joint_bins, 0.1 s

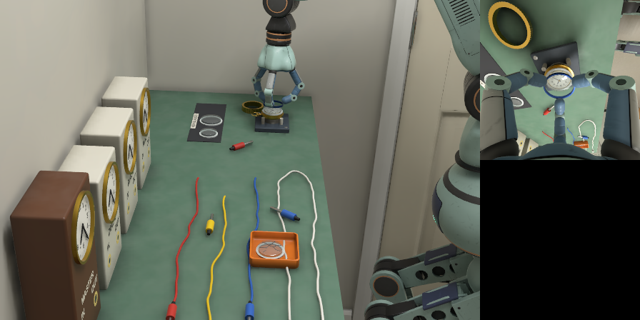R joints 0 13 101 7 55 -154, 456 26 56, 0 10 -100, -87 50 5, 43, tips 0 -30 132, 25 14 132, -26 14 132. Torso joints 152. Base. Camera 138 1488 678, 23 -86 -46, -96 -28 3

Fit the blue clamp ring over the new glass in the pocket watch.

128 128 128 128 128 128 50 128 128 128 128 127 129 128 128 128 128 128 128 128
